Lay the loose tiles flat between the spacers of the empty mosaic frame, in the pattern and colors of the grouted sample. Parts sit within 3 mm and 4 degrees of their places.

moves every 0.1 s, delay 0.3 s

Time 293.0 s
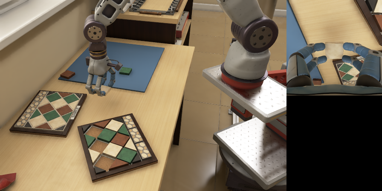C536 R460651471500600501463501407040t519472631i518528630m482528630r482472630e524519475

R497500457499501500500
R497500457
R497502459500501500500
R497504462
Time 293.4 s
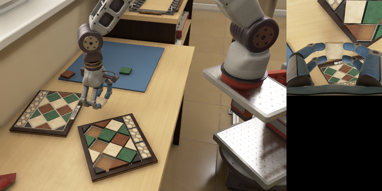C536 R458651452500600500462501408040t519472631i518528630m482528630r482472630e523522465

R498509469i501494498m501494498r501505499
R499511476499501500500i501494498m501494498r501505499
R499511486i501494498m501494498r501505499
R499509494500501501500i501494497m501494497r501505498
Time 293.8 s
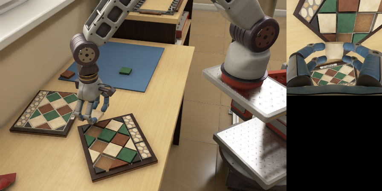C536 R457652432501600500460501408040t519472631i518528630m482528630r482472630e523526455

Ri501494497m501494497r501505498
Ri501494498m501494498r501505498
Ri501494498m501495498r501505498
R500500500i501494498m501495498r501505498
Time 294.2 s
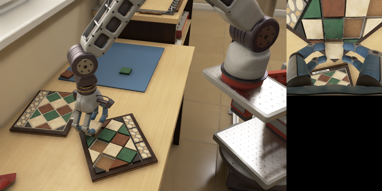C536 R456656425500600500459500409040t519472631i518528630m482528630r482472630e521530451

Ri501494498m501495498r502505498
Ri502494498m502495498r502505498
Ri502494498m502495498r502505498
Ri502494498m502495498r502505498
Ri502494498m502495498r502505498
Ri502494498m502495498r502505498
R500501500i502494498m502495498r502505498
R500503500i502494498m502495498r502505498
R500506501i502494498m502495498r502505498
R500508501i502494498m502495498r502505498
R500508500i502494498m502495498r502505498
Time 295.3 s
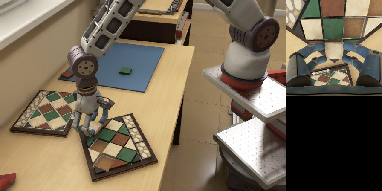C536 R456657425500600500459500409040t519472631i518528630m482528630r482472630e521530451

R500506500i502494498m502495498r502505498
R500504500i502494498m502495498r502505498
Ri502494498m502495498r502505498
Ri502494498m502495498r502505498
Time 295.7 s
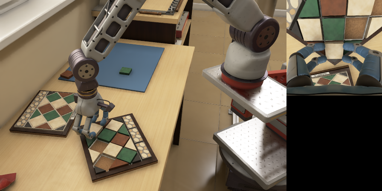C536 R456660425500600500459500409040t519472631i518528630m482528630r482472630e519532451

Ri502494498m502495498r502505498
Ri502494498m502495498r502505498
R500500500t500503499i502496499m502496499r502504499
Rt500501500i501498500m501499500r501501500
R500501500t500499500i500501500m500501500r500499500
hold
Rt500498500i500502500m500502500r500498500
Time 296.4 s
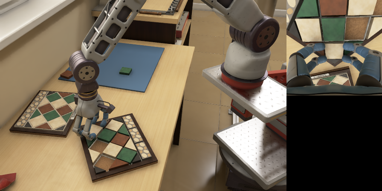C536 R456661425500600500459500409040t519472631i518528630m482528630r482472631e519532450

Rt500498500r500498500
Rt500496500i500503500m500503500r500497500
Ri500502500
Rt500497500
Rt500499500i500501500
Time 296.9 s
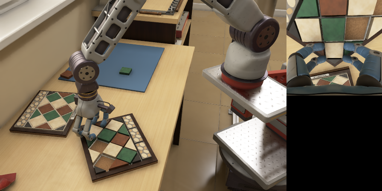C536 R456661425500600500459500409043t519470631i518530630m482529630r482470631e519532450

R500500500m500501500r500498500
R501498502t500501500
R502497504
R502500505
R502504505
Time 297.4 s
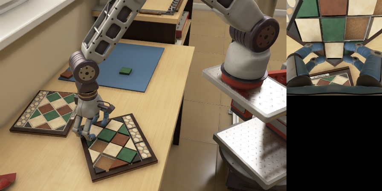C536 R456661425500600500459500409048t519467631i518531630m482531630r482469630e519532450

R502503504r500501500
R501498502m500500501
R500492501i500500501
R498486502
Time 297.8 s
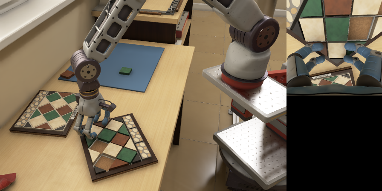C536 R457661427500600500459500409048t519468630i518532630m482532630r482467630e519531451

R495482509500500501500
R491480518501501501500
R485483531501501502500
R480490541501501503500
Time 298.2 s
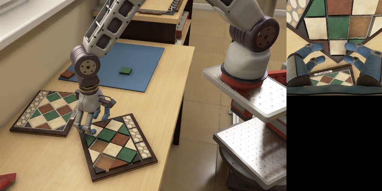C536 R457657428500600500459500409048t519468630i518532631m482532631r482468630e521529452

R478495546501501503500
R478498546501501503500
R478500547501501503500
R478501547501500503500
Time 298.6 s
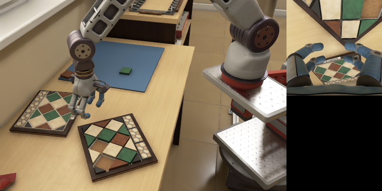C536 R450651443496600501457499409048t519468630i518532631m482532631r482468630e521526460

R477500546501500503500
R478500546501501503500
R478500546501501503500
R478500546501501503500
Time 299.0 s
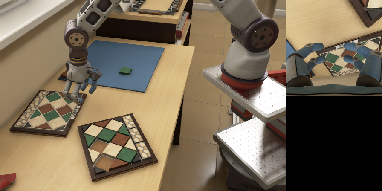C536 R440651463492600502457498410048t519468630i518532631m482532631r482468630e517527470

R477501546501501503500
R477500547501501503500
R478500547501501504500
R478501546501501504500
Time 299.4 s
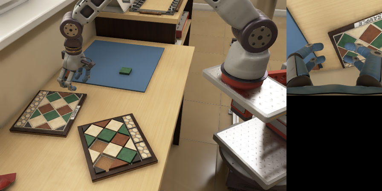C536 R432651481489599503456498410048t519468630i518532631m482532631r482468630e514530480

R478503545501501503500
R479505544501501503500
R483509536
R487512525500501502500
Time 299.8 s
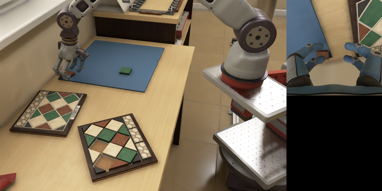C536 R422651501484599504455496411048t519468630i518532631m482532631r482468630e510536491

R493512514
R497509506
R499505501
R500502500
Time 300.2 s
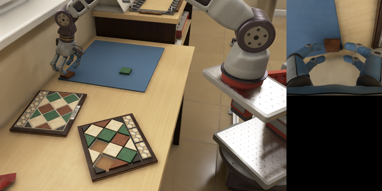C536 R414655517481598505454495412048t519468630i518532631m482532631r482468630e506544499

hold
hold
hold
hold
hold
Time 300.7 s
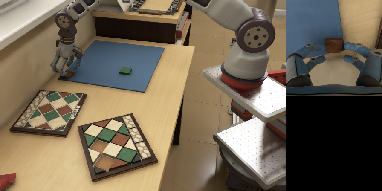C536 R414657518481598505454495412048t519468630i518532631m482532631r482468630e505546500

R500503500500501500500
R499506500
R499508500
R500508501
R500508501
R500508500
R500506499
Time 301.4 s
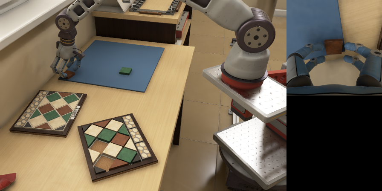C536 R413659518481598505453495412048t519468630i518532631m482532631r482468630e504547500

R500504500
R500502500
hold
hold
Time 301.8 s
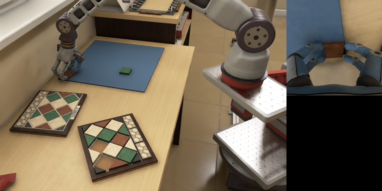C536 R414662518481598505453495412048t519468630i518532631m482532631r482468630e503549500

R500501500t499503500i500497500m500497500r500503500
Rt500504500i500495500m500495500r500505500
Rt500504501i500495500m500495500r500505500
Rt500501501i500500499m500495500r500505500
Rt500502500i500497499m500498499r500502499
Rt500504499i500493497m500495498r500505498
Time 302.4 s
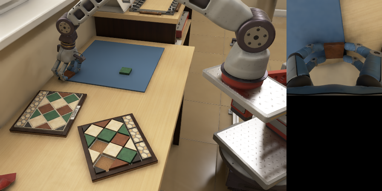C536 R413663518481598505453496412045t518470630i518531631m482530631r482470630e503549500

Rt500505498i500491497m500493497r500506497
Rr500506498
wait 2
R500499500
R501495500
R502490500
R504487499
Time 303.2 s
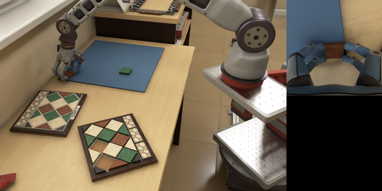C536 R413663518481598505453496412042t519471630i518530631m482528631r482472630e503549500

R511486497
R519488495
R524493494
R525499493
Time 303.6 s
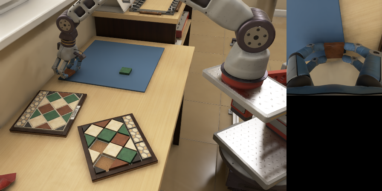C536 R414660518481598505453495412042t519471630i518530630m482528631r482472630e505546500

R525505493
R522509494
R514510497
R507508499
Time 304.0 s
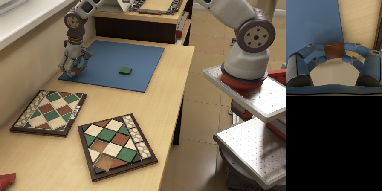C536 R423657516480598505453495412042t519471630i518530630m482528631r482472630e510537499

R503505500
hold
R499500500
hold
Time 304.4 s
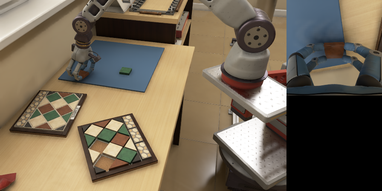C536 R430660514480598505453495412042t519471630i518530630m482528631r482472630e511535498

R500501500
R500503500
R500505500
R500505500
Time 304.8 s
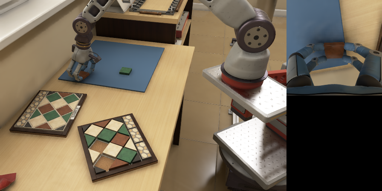C536 R430661514481598505453495412042t519471630i518530630m482528631r482472630e511535498

R500504500
hold
hold
Rt500502499i500496499m500497499r500503500
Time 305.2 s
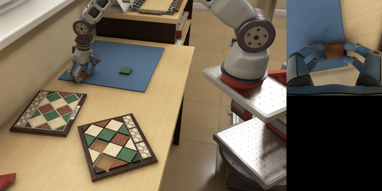C536 R430663514481598505453495412042t519471630i518530630m482528631r482472630e510536498

Rt500499500i500499500m500499500r500501500
Ri500501500m500501500r500499500
hold
Rt500499500i500501500m500502500r500498500
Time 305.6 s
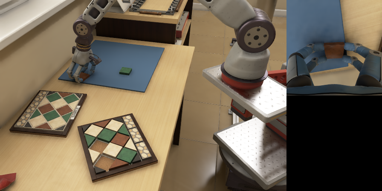C536 R430663514480598506453496412043t519471630i518530631m482528631r482472630e510536498

Rt500498500i500501500m500502500r500498500
Ri500502501m500502500r500497500
Rt500498501r500498500
Rt500498501i500501500r500499500
Ri500499499
Rt500498501
Rt500498501
hold
R500497500499500498500
R499492500498500494500
R499488500497500490500m500501500
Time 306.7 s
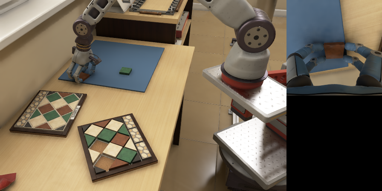C536 R430663514481598505453496412048t519468630i518532631m482531631r482469630e510537498

R499486500497500487500t500501500r500499501
R500489500497500489500
R500495500498500494500
R500499500499500497500
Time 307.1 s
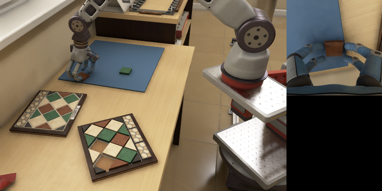C536 R430661514487599503452497412049t519467631i518532631m482531631r482469630e510538499

hold
hold
hold
hold
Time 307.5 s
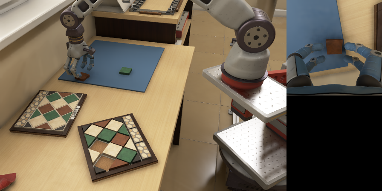C536 R431657514500600500452500412048t519468631i518532631m482532631r482468630e508541499

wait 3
R501505500
R501509500
R501511500
R500509500
R500507500
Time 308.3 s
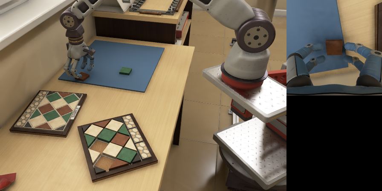C536 R431659514500600500452500412048t519468631i518532631m482532631r482468630e507541499

R500505500
hold
hold
hold
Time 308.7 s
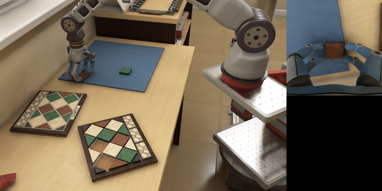C536 R431662514500600500452500412048t519468631i518532631m482532631r482468630e506543500

Rt500503500i500497500m500496500r500503500
Rt500505500i500495500m500495500r500505500
Ri500495500m500495500r500505500
Rt500502500i500495500m500499500r500501500
Rt500503499i500497499m500497499r500503499
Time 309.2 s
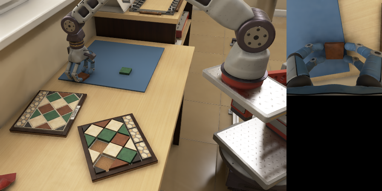C536 R431662514500600500452500412048t519468631i518532631m482532631r482468630e506544500

Rt500504498i500495498m500494498r500506498
R500501500
hold
Rr500504499
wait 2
R500499500
R500497499
R500493499
R500490499t500504499i500494498m500494498r500505498
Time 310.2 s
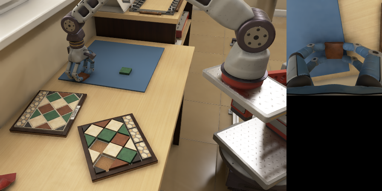C536 R431662514500600500452500412040t519472630i518528630m482528630r482472630e506544500

R501486496
R503484492500499500500
R505483486
R506485479
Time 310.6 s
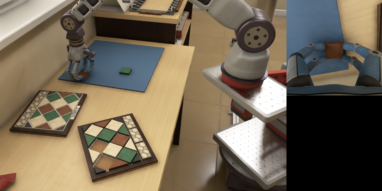C536 R431660513500600500452500412040t519472631i518528630m482528630r482472630e507542499

R508488472500499500500
R510493467
R512497462
R513499459
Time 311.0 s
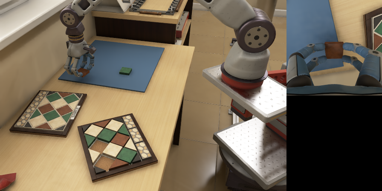C536 R433653507500600500453500412040t519472631i518528630m482528630r482472630e510536496

R513500457500499500500
R513500456
R514500455
R514500455
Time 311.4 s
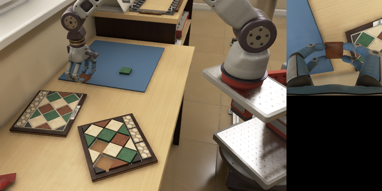C536 R438651491500600500454500411040t519472631i518528630m482528630r482472630e513531487

R514499455500499499500
R514499455
R514500455
R514500455499499500500
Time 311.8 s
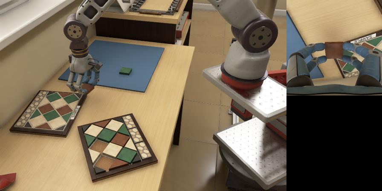C536 R444651472500600500455500411040t519472631i518528630m482528630r482472630e516528477

R514500455
R514500455
R514500455500499500500
R514499455
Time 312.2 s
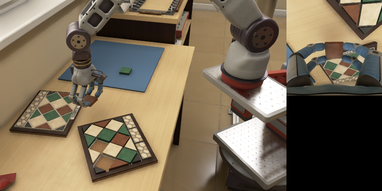C536 R450651452500600500456500410040t519472631i518528630m482528630r482472630e519526466

R514499455
R513501456
R513503459500499500500
R512505463
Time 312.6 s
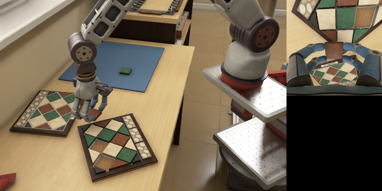C536 R456651433500600500457500410040t519472631i518528630m482528630r482472630e522526456

R509508470499499500500
R506511478
R504511487
R502509494500499500500
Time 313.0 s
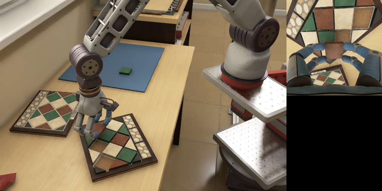C536 R461652415500600501458501409040t519472631i518528630m482528630r482472630e525527446

R500505499
R500501500
hold
R500500500
